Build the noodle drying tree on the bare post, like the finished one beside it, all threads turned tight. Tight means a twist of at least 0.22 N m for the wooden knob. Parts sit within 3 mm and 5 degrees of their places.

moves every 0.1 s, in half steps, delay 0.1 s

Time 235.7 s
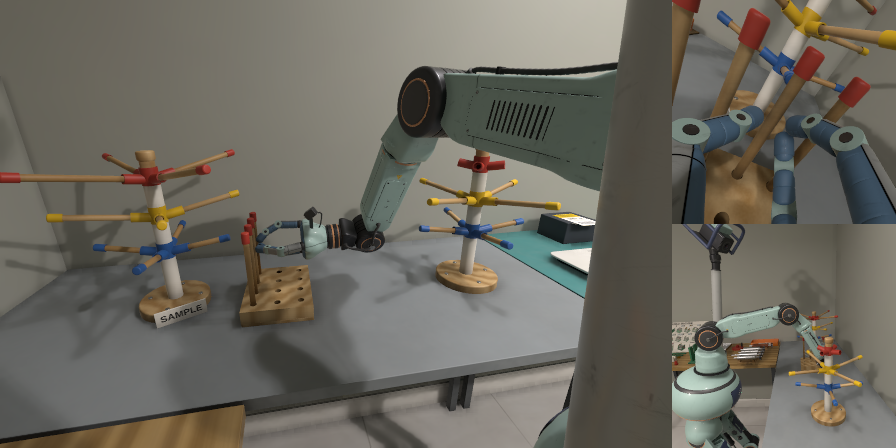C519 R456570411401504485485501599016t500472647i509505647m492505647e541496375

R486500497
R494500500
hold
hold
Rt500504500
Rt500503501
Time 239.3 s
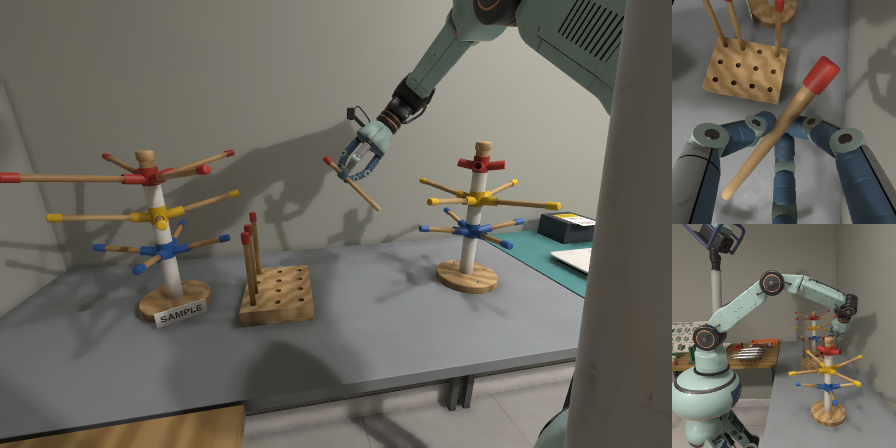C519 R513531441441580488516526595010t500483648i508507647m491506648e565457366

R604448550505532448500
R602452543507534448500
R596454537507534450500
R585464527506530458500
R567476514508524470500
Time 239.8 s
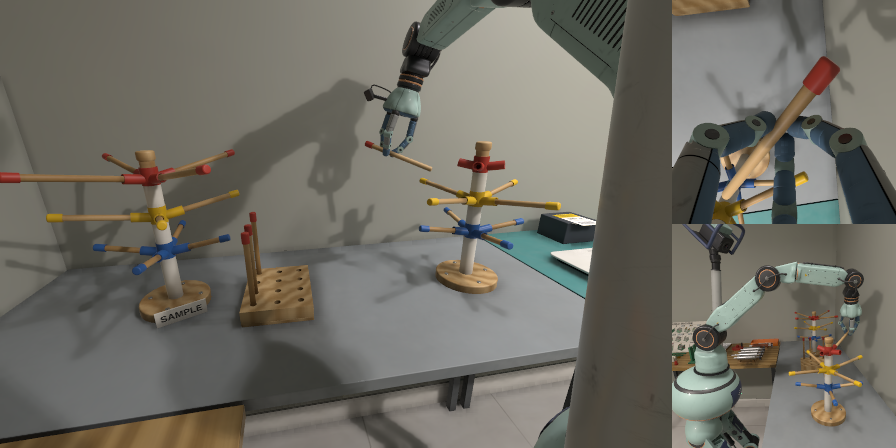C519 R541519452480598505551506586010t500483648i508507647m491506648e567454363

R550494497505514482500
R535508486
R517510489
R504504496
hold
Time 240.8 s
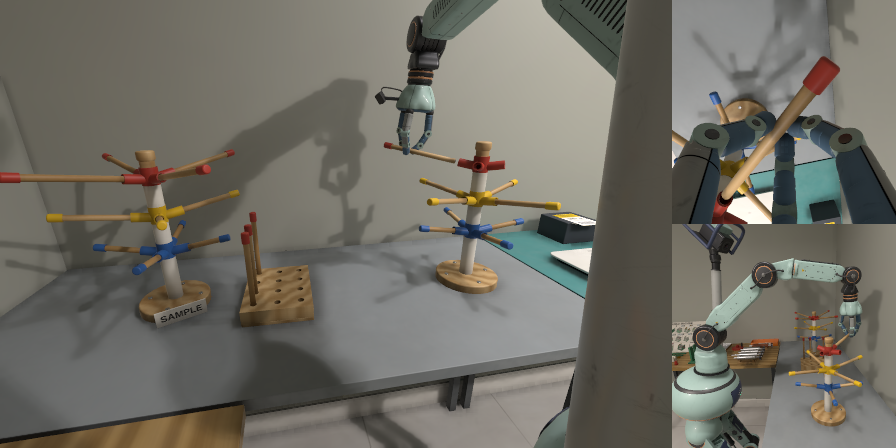C519 R549520450492600506551499586010t500483648i508507647m491506648e568451360

R513502491500498500500
R515504491
R519504489
R523504485
R525504485
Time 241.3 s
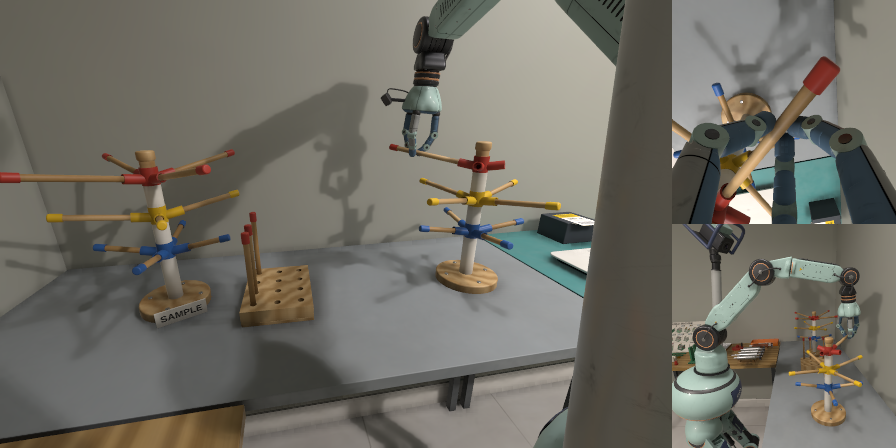C519 R554521447492599506550499587010t500483648i508507647m491506648e570447358

R523504489
R512502493
hold
hold
hold
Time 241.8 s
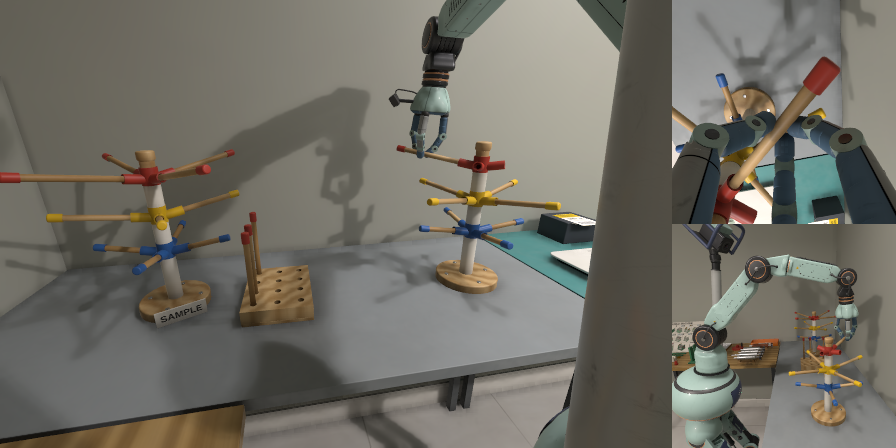C519 R557521446492599506550499587010t500483648i508507647m491506648e571445356

hold
Rt500497499i500498499m501498498
hold
Rt500497499m501497498
Rt500497499m501497499
Rt500497500
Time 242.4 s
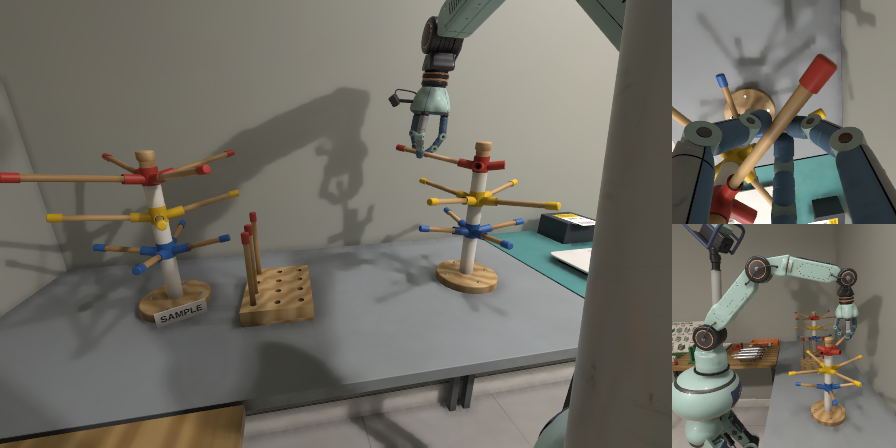C519 R557521446492599506550499587011t500479647i508505647m491504646e571445356

Rt500497499m502498500
Rt500497499m502499500
Rt500495500m502500501
Rt500494501m501502501
Rt500494501m499503501
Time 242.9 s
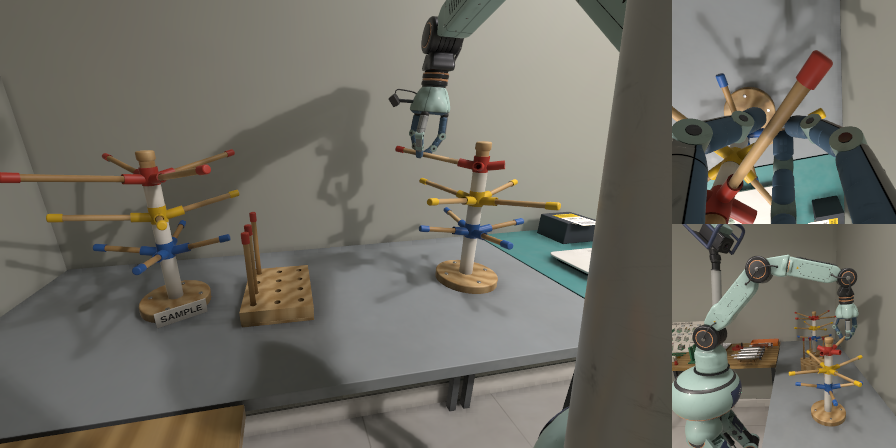C519 R557521446492599506550499587014t500472647i508505647m493504647e571445356

Rm499503500
Rt500499500m498501500
R502498500
R504482502m499499500
R504464502
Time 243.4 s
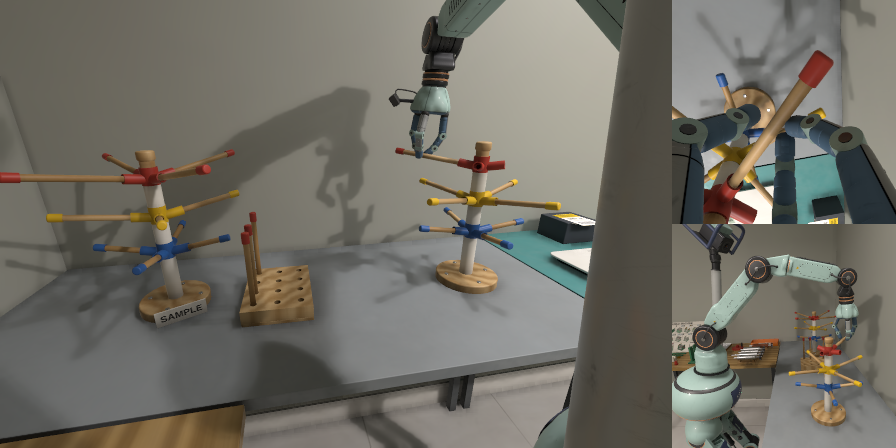C519 R557518446492599506550499587018t500469647i508505647m491506647e572445356

R496456498500498502500t500501500
R484458491498494508500t500502500
R453474479495484518500
R422492468493474528500
R398516459488468535500t500501500
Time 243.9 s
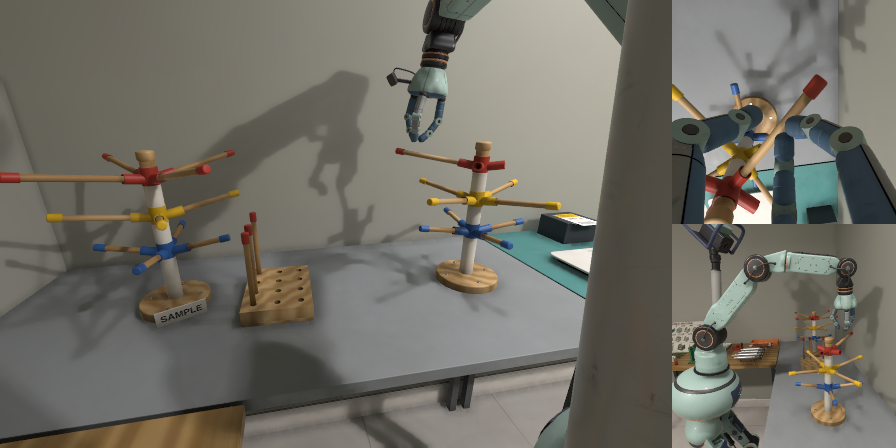C519 R547511441479598501539507592017t500471647i508505647m491506647e571444354

R388536456488466537500t500501500
R386554456490466538500t500500499
R390560458492470536500
R388568460492472534500
R390572462494476532500
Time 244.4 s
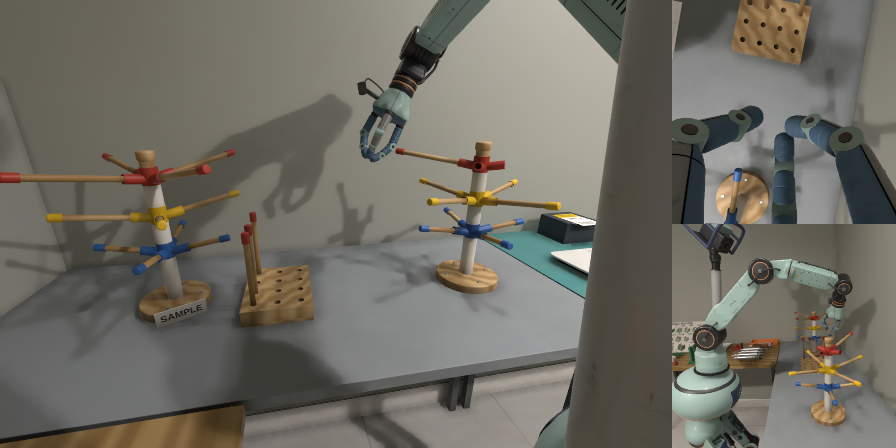C519 R516524429452586482506523597017t500471646i508505647m491505647e565448358

R392574462498478534500
R392576460500480534500
R396578458500480538500
R400580457500480542500
R406586453499482550500
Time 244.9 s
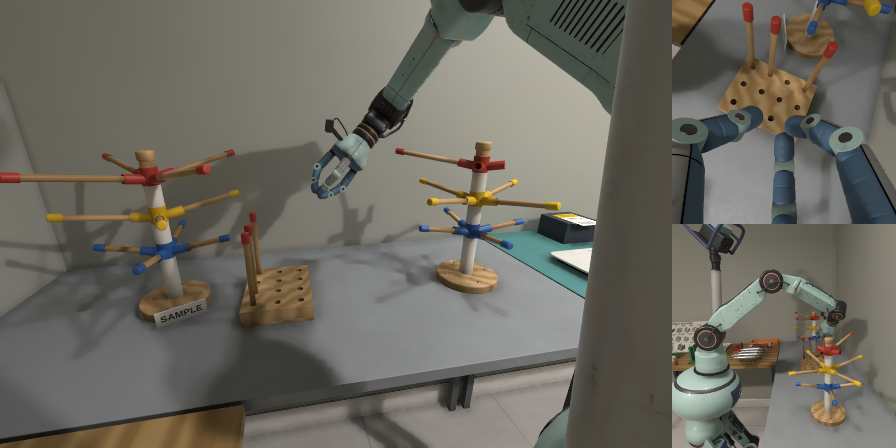C519 R486544418431565470478521595017t500471646i508505647m491505647e555460365

R419588450497486558500
R438588453497492564500
R460582462498498568500
R480572471499506564500
R489558479499510552500
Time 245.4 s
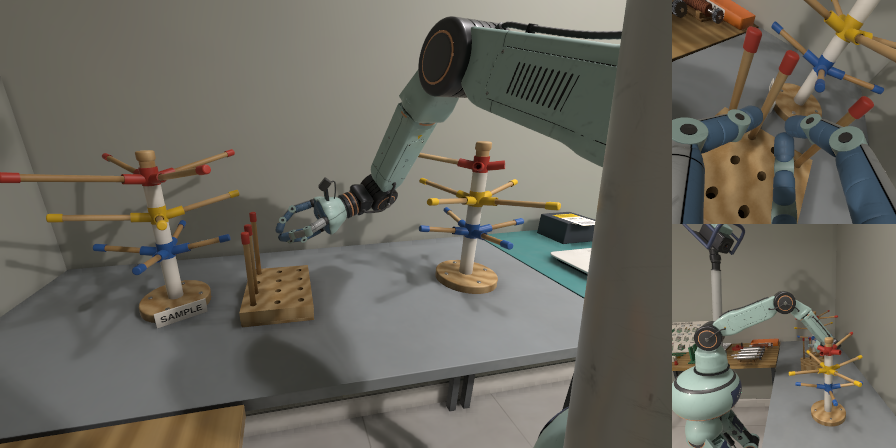C519 R471565406408517465465505594017t500471646i508505647m491505647e549486376

R483534485500508532500
R475516487501504514500
R480504491500502504500
hold
hold
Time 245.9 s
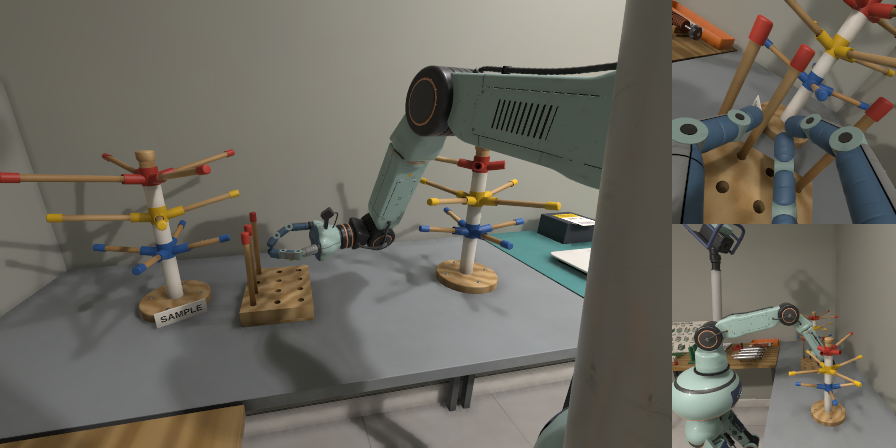C519 R467569403405503468468500595017t500471646i508505647m491505647e546495377

hold
R486502495
R471502488
R461502486
R459502486500500498500
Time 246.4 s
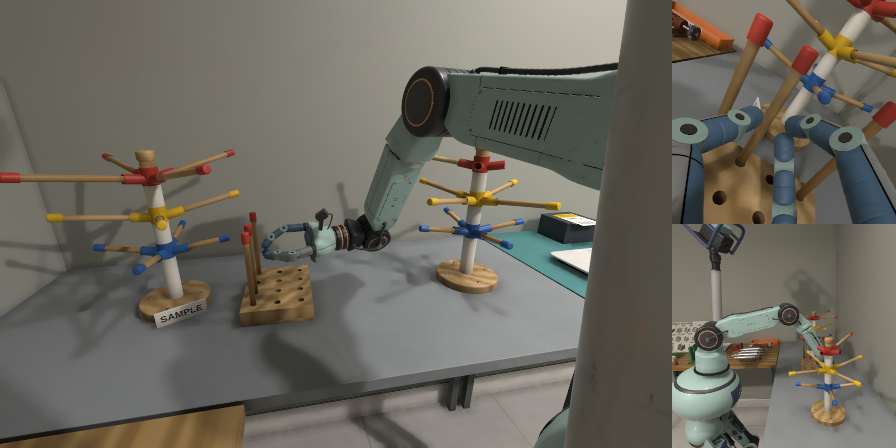C519 R461569402405503468468500595017t500471646i508505647m491505647e543495376

R469502488
R478502491
R488502497
R496500500
hold
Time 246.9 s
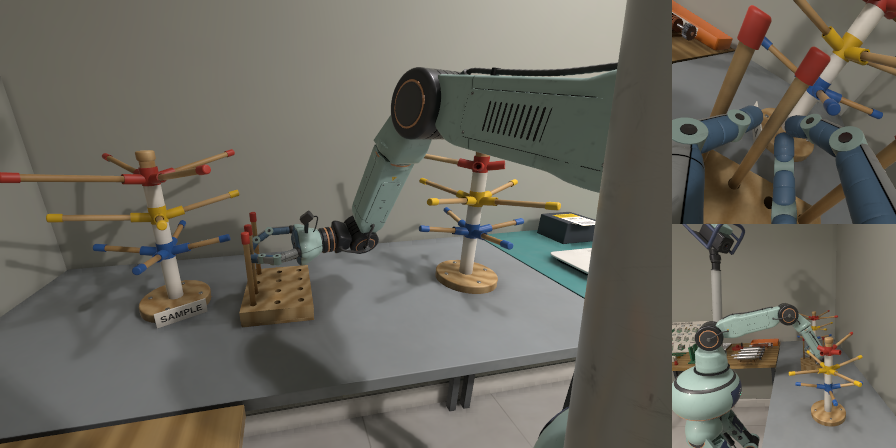C519 R456570400405504468468500595017t500471646i508505647m491505647e540496375

hold
Rt500502502
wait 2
Rt500503501
Rt500503501
Rt500504501
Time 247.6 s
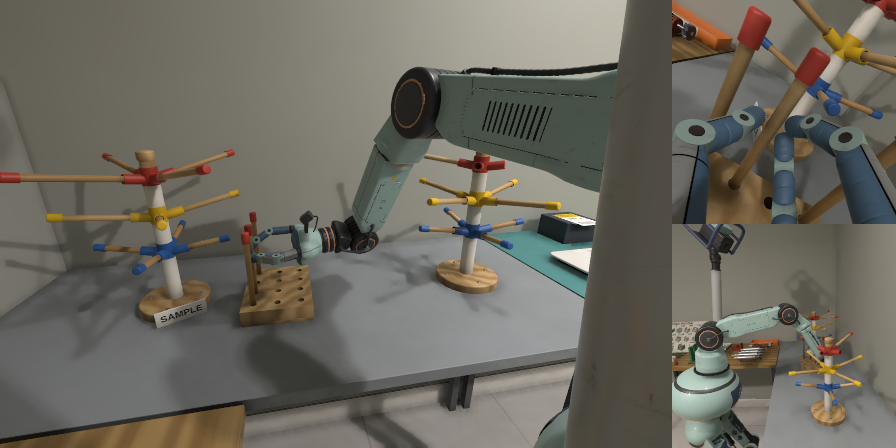C519 R456570400405504468468500595015t500474649i508505647m491505647e540496375

Rt500505500
Rt500506499
Rt500507499
Rt500507498
Rt500508497m501499499
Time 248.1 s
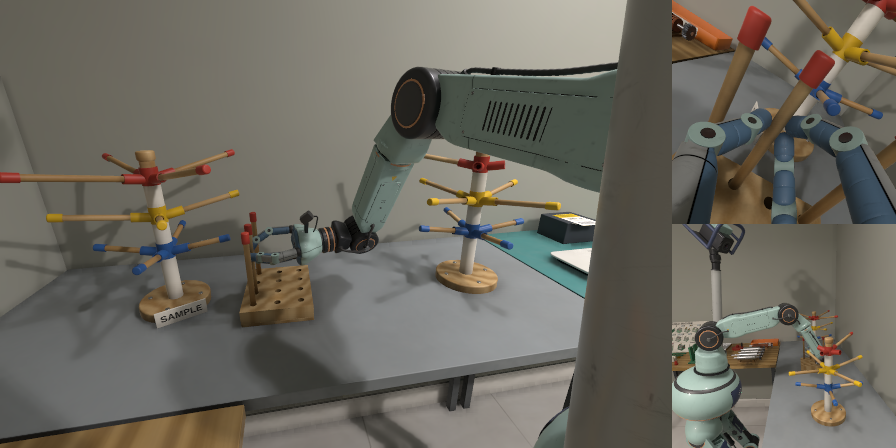C519 R456570400405504468468500595011t500481649i508506647m491506647e540496375

Rt500510496m501498499
Rm501497498
Rt500510495m501495498
R500496500m502494498
R500478498
